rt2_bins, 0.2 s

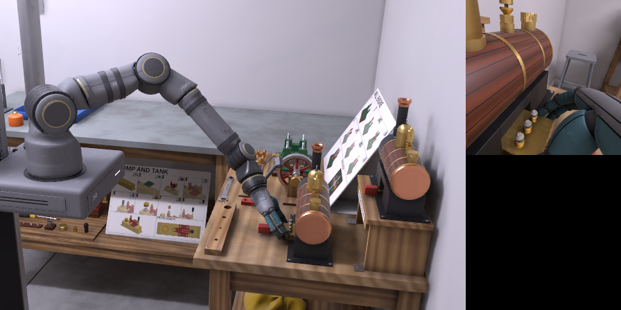R 636 20 22, 62 1 -78, 1 -100 0, 55, tips 12 5 104, 20 73 105, 5 73 105. Base. Camera 654 -1158 636, -12 93 -34, 99 14 4

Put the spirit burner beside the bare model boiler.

0 131 128 127 128 128 128 127 128 128 128 128 128 128 128 128 128 128 128 128
